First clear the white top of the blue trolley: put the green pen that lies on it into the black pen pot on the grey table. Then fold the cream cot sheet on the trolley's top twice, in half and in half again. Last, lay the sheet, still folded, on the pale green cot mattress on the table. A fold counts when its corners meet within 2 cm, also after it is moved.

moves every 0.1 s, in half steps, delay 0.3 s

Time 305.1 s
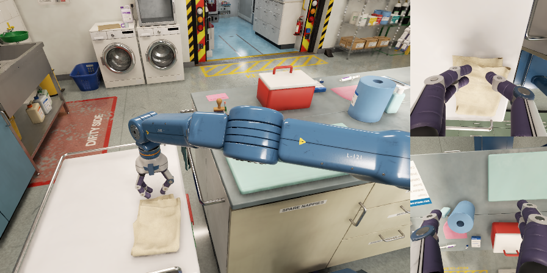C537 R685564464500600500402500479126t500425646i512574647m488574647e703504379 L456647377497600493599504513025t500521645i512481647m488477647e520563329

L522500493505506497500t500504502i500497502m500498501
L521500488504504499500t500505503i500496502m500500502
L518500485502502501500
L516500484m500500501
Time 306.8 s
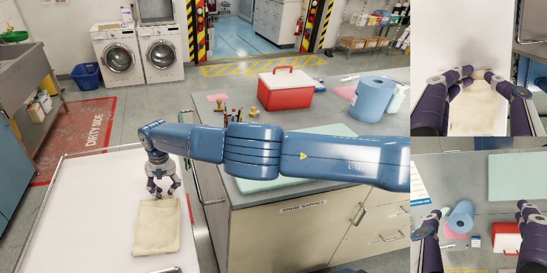C537 R685564464500600500402500479126t500425646i512574647m488574647e703504379 L461653381498600501600502504017t500518645i512483646m488483647e519567324

hold
hold
hold
L500494481500496500500t500501501m500499500
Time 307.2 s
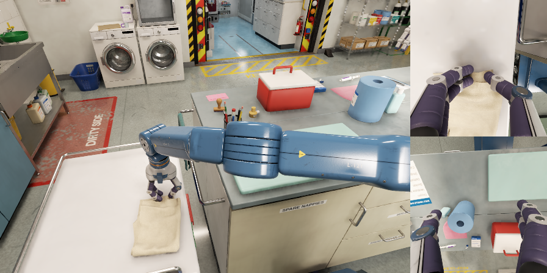C537 R685564464500600500402500479126t500425646i512574647m488574647e703504379 L462656380498600501600502505017t500518645i512483646m488484647e519567325

L493494478502492501500
L489494482502488501500
L489494482502488501500
L489494483501488503500
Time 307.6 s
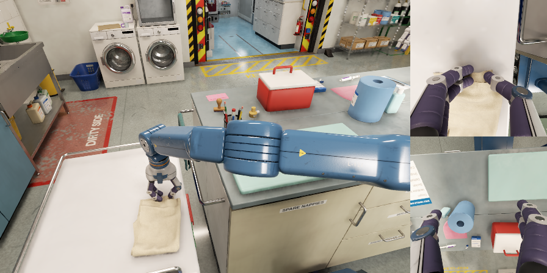C537 R685564464500600500402500479126t500425646i512574647m488574647e703504379 L461656380498600501600502506017t500518645i512483646m488484646e519567326

L491496484501490503500
L496496486
hold
L506496487500498500500m500499501
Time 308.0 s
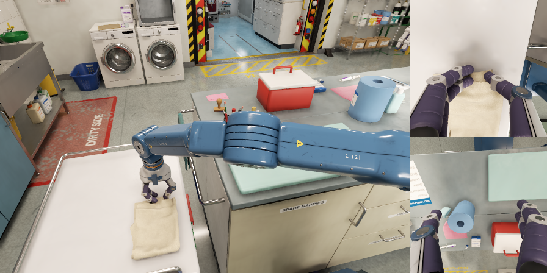C537 R685564464500600500402500479126t500425646i512574647m488574647e703504379 L457656379498600502599502514017t500518645i512483646m488483646e520566330

hold
hold
L511496487499500502500i500489500m500489500
hold
